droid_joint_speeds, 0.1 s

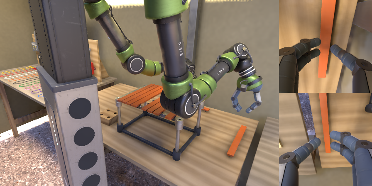R joints -3 9 105 -40 -101 -116, 521 -276 189, 0 -1 -100, -28 96 -1, 17, tips 0 -18 146, 12 17 147, -12 16 147. L joints -12 23 64 -21 -51 -147, 660 127 64, 1 1 -100, 97 24 1, 18, tips 0 18 146, 12 -17 147, -12 -17 147. Torso joints 686. Base. Camera -251 -594 557, 53 76 -38, 81 -58 -1

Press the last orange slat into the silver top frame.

[-0.02, 0.06, -0.74, 0.01, 0.51, 0.44, 0.86, 0.000, 0.000, 0.000, 0.000, 0.000, 0.000, 0.000, 0.000, 0.000, 0.01, 0.03, -0.04, 0.03, -0.01, -0.02, 0.85, 0.000, 0.000, 0.000, 0.000, 0.000, 0.000, 0.000, 0.000, 0.000, 0.000, 0.000, 0.000, 0.00]
